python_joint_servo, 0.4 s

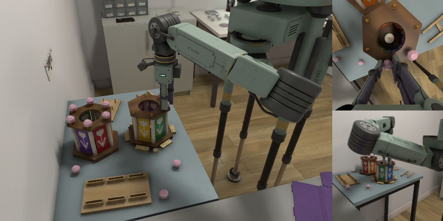R joints -51 103 64 134 62 99 -36, 515 -99 158, 0 0 -100, -78 -63 0, 23. Torso joints 618. Base. Camera 958 420 617, -53 -61 -59, -76 66 -1
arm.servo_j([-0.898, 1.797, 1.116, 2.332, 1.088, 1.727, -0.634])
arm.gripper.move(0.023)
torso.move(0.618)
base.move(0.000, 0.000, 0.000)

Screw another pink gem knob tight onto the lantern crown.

arm.servo_j([-0.890, 1.791, 1.113, 2.330, 1.092, 1.735, 0.358])
arm.gripper.move(0.000)
